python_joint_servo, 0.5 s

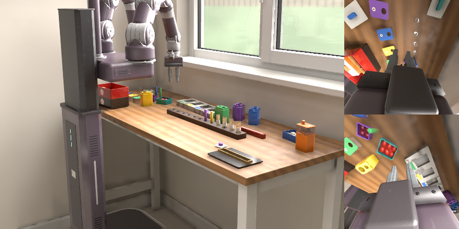R joints -37 36 31 77 0 36 -24, 412 77 955, 0 0 -100, 87 -49 0, 27. L joints 29 23 30 109 0 17 44, 346 348 963, 0 0 -100, 96 -29 0, 22. Torso joints 798. Base. Camera -908 -1869 1371, 54 80 -25, 83 -56 -1
right.servo_j([-0.648, 0.628, 0.547, 1.345, 0.004, 0.621, -0.419])
right.gripper.move(0.027)
left.servo_j([0.508, 0.406, 0.520, 1.910, 0.000, 0.305, 0.772])
left.gripper.move(0.022)
torso.move(0.798)
base.move(0.000, 0.000, 0.000)

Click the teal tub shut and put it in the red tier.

right.servo_j([-0.602, 0.536, 0.606, 1.457, 0.002, 0.543, -0.438])
left.servo_j([0.513, 0.431, 0.508, 1.875, 0.001, 0.327, 0.766])
